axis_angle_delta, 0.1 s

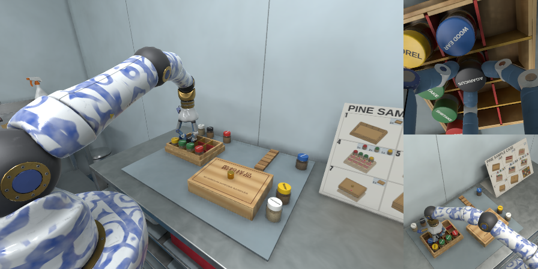R 643 245 920, 0 0 -100, 70 -71 0, 30, tips 0 -23 146, 20 11 146, -20 11 146. Base. Camera 69 -336 1282, 69 61 -39, 65 -76 -5

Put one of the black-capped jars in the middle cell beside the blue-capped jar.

position: 0.0 0.0 -0.1; rotation: 0.25 -0.94 0.22 0.1; gripper: 0.4; thumb: 0.0 1.0 -0.4; index: -1.3 -0.7 -0.6; middle: 1.4 -0.7 -0.6
